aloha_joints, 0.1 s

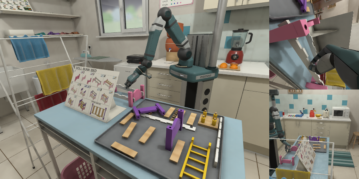R joints 4 29 136 -36 -45, 549 -47 78, 34 -45 -83, 86 51 8, 0, tips 15 38 124, 17 56 125, 7 44 66. Torso joints 637. Base. Camera 850 930 462, -32 -87 -37, -93 36 -4
[0.068, 0.498, 2.366, -0.632, -0.785, 0.00, 0.015, 0.038, 0.124, 0.017, 0.056, 0.125, 0.007, 0.044, 0.066, 0.637, 0.000, 0.000, 0.000]

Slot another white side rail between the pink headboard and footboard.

[0.073, 0.525, 2.360, -0.657, -0.787, 0.00, 0.017, 0.047, 0.121, 0.018, 0.046, 0.122, 0.007, 0.044, 0.067, 0.637, 0.000, 0.000, 0.000]
